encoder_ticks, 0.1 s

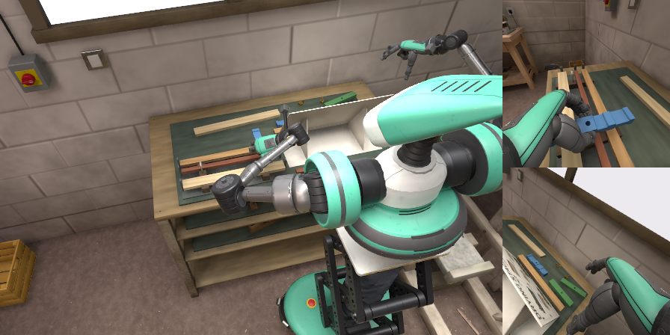R joints 57 62 -29 100 85 -68 5, 546 -270 351, 15 27 -95, 89 38 25, 96, tips 15 -12 123, 24 105 124, 6 106 125, -10 40 66, -21 39 60. L joints 47 53 -63 121 15 -110 155, 478 274 140, 59 1 -81, 4 -100 2, 23, tips 14 -27 124, 24 -65 125, 6 -66 125, -10 -43 56, -22 -41 51. Torso joints 334. Base. Camera -466 490 1141, 64 -12 -76, -23 -97 -4
2692,2758,1719,3184,3017,1278,2105,96,15,-12,123,24,105,124,6,106,125,-10,40,66,-21,39,60,2583,2655,1334,3423,2222,796,3809,23,14,-27,124,24,-65,125,6,-66,125,-10,-43,56,-22,-41,51,334,0,0,2048

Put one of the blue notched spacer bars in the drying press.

2692,2759,1719,3184,3017,1278,2105,96,15,-12,123,23,106,124,6,106,125,-10,40,66,-21,39,60,2578,2654,1331,3419,2217,803,3812,9,18,-56,114,22,-50,121,6,-53,120,-10,-42,56,-21,-41,51,334,0,0,2048
